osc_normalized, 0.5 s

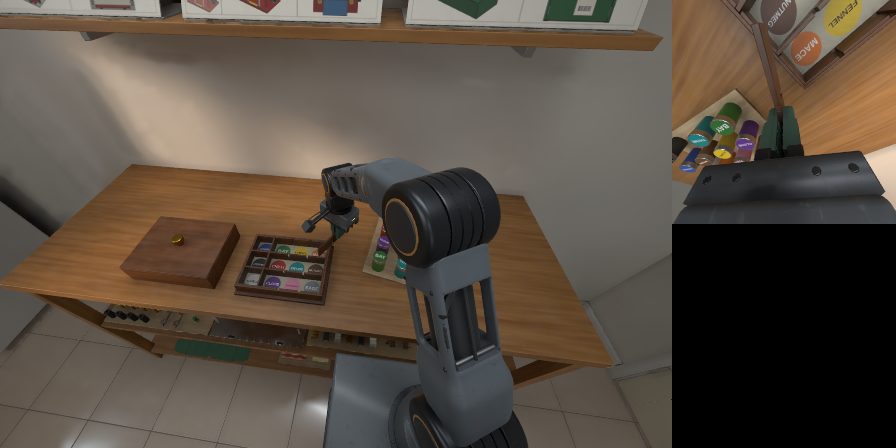R 488 227 1004, 0 0 -100, 55 84 0, 4. Base. Camera 18 177 1569, 66 8 -75, 13 -99 0

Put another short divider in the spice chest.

[-0.232, 0.445, -0.011, 0.004, -0.003, 0.562, 1.00, 0.000, 0.000, 0.000]
